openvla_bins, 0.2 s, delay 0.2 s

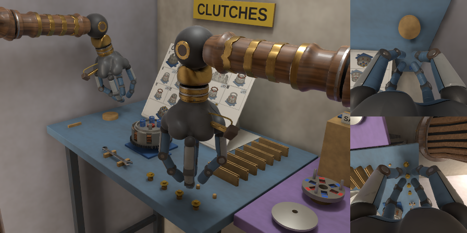R 36 130 763, -1 93 37, -99 -6 12, 27, tips 0 -23 179, 23 0 178, 0 23 179, -23 0 179. L -204 -83 1320, 22 79 57, -97 20 9, 27, tips 0 23 179, 24 0 179, 0 -24 179, -23 0 179. Base. Camera 1307, 1 -93 -36

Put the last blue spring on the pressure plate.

128 128 128 128 128 128 35 128 128 128 128 128 128 128 128 128 128 128 128 121 128 127 128 127 128 36 128 128 128 128 128 128 128 128 128 128 128 128 129 129 126
